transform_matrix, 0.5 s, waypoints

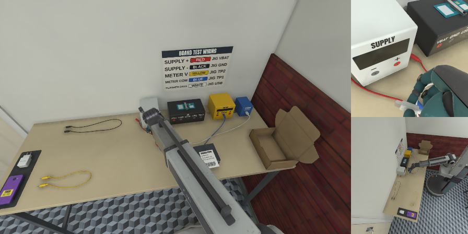R 662 323 73, -2 50 -86, 65 -65 -40, 0, tips 17 38 103, 21 56 103, 7 32 70, -8 29 64, -17 31 57. Base. Head 0 46. Camera 34 172 849, 69 0 -72, 0 -100 0
matrix: 0.761 0.649 -0.022 0.662 0.569 -0.650 0.503 0.323 0.312 -0.395 -0.864 0.073; gripper: 0.000; thumb: 0.017 0.038 0.103; index: 0.021 0.056 0.103; middle: 0.007 0.032 0.070; ring: -0.008 0.029 0.064; little: -0.017 0.031 0.057
base: 0.000 0.000 0.000
head: 0.000 0.804

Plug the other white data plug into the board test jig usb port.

matrix: 0.931 0.349 0.110 0.692 0.226 -0.786 0.575 0.229 0.287 -0.511 -0.810 0.069; thumb: 0.018 0.046 0.099; index: 0.020 0.049 0.099; ring: -0.008 0.029 0.063; little: -0.017 0.031 0.058
head: -0.002 0.804
